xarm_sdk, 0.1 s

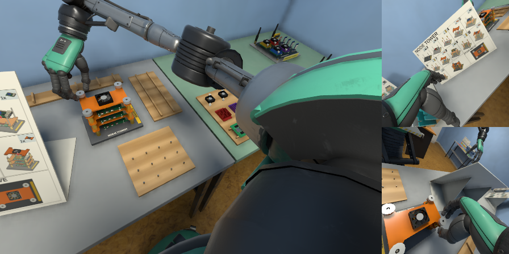R 583 -144 123, -1 3 -100, -37 93 3, 29, tips 15 25 124, 23 69 125, 6 69 125, -10 39 63, -21 39 58. L 384 372 213, 0 0 -100, -88 48 0, 96, tips 15 12 123, 21 -106 124, 4 -106 125, -13 -107 122, -28 -104 102. Base. Head -46 46. Camera 113 -58 482, 38 -50 -78, -71 -70 10
right.set_servo_cartesian([582.9, -144.1, 123.5, 178.1, 0.2, -158.1])
right.set_gripper_position(257)
right.move_thumb(14.7, 25.1, 124.1)
right.move_index(23.2, 69.2, 125.0)
right.move_middle(6.4, 69.0, 124.9)
right.move_ring(-9.8, 39.0, 63.2)
right.move_little(-21.2, 38.8, 58.1)
left.set_servo_cartesian([383.5, 371.5, 213.1, 179.8, 0.0, -118.4])
left.set_gripper_position(850)
left.move_thumb(15.1, 12.0, 123.1)
left.move_index(21.1, -105.7, 124.2)
left.move_middle(4.0, -106.2, 125.3)
left.move_ring(-12.5, -106.9, 121.5)
left.move_little(-28.1, -104.4, 102.2)
base.move(0.0, 0.0, 0.0)
head.move(-45.8, 46.1)

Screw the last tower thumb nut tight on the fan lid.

right.set_servo_cartesian([581.9, -143.9, 120.7, 178.4, 0.0, -142.5])
right.set_gripper_position(254)
right.move_thumb(14.9, 24.7, 124.1)
right.move_index(23.8, 69.8, 125.6)
right.move_ring(-9.8, 39.4, 64.5)
right.move_little(-20.9, 38.9, 58.5)
left.set_servo_cartesian([383.2, 371.5, 213.2, 179.8, 0.0, -118.4])
